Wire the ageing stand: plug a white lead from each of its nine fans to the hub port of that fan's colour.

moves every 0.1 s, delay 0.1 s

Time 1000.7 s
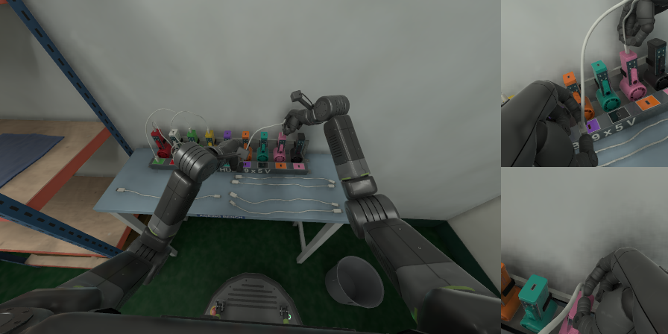C549 R531600387454589502505500600000t518538606i519556607m507543571r490540563l479539557e573595296 L492601347538591517495521402004t517467606i519440608m506455562r490457556l478458551e430618277

R510489498500500484500t500494501i499506500m499500502r500500502l500500502
R510490498500500485500m499501502
R506493499499500491500
Rt500500499
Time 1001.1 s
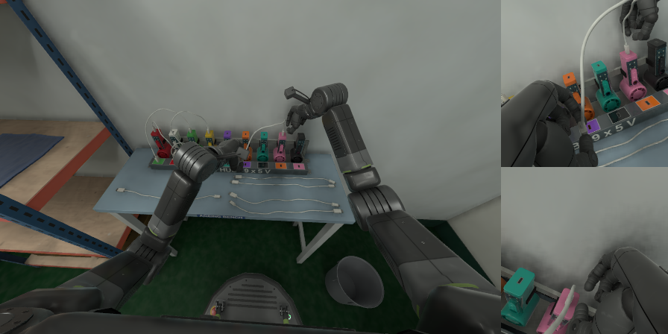C549 R535597387473596501505500600008t518531607i518564608m506543574r490540565l478539559e574590299 L492601346538591518495521402004t517467606i519440608m506455562r490457556l478458551e430618277

R500499499500500499500i500499500
hold
hold
hold
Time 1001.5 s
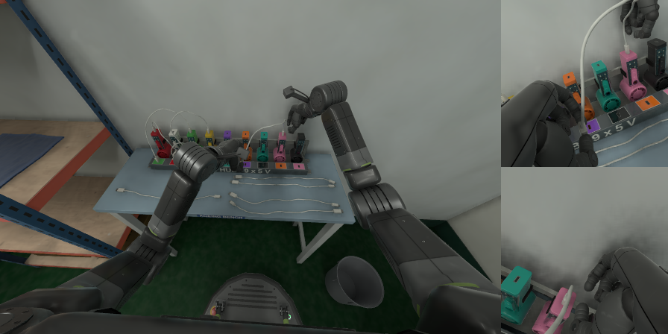C549 R536596387474597501505500600008t518531606i518564608m506543574r490541566l478539559e574588299 L492601346538591517495521402004t517467606i519440608m506455562r490457556l478458551e430618277

R500495480t500496500i500503500 L520502489e501497505
R500492460 L539506480t502493497e505495509
R503489448501500500500 L550507474500500500500e508492515
R506488447502500501500 L551507474t502491496i501510494e509488520
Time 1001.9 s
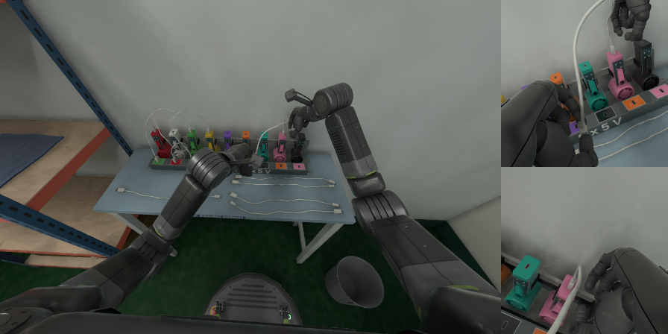C549 R536595377474597502505500600012t518528606i518566608m506544574r490541566l478539559e577592296 L502603341538591517495521402004t518467606i519440608m506455562r490457556l478458551e431617278

R510488449502500500500 L550508476499500500500t501489495i501512493e516489519
R515489452503500500500 L549508479t501487494i502513492e529496510
R521492458504499500500 L549508483t501485493i503515491e538501503
R528494462504499500500 L552508487t501486493i503514491e542501500
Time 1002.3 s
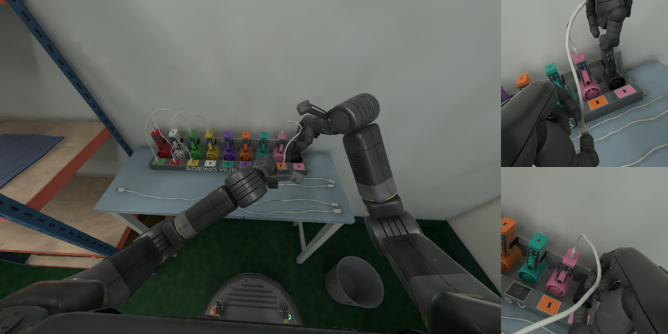C549 R540590358474596507505495600013t518527606i518566608m506544574r490541566l478539559e585599287 L522607333538591517495520402004t518466606i520440608m506455562r490457556l478458551e438614285

R535497468504500500500 L552507493500501499500t501491496i499510494r500499499e538493507
R540500473505500500500 L553507498t501493497i500508495e531482519
R545504478505500500500 L552508504t501491496i502510494e527471528
R549505481506499500500 L550508509t501489494i502511493e527465530
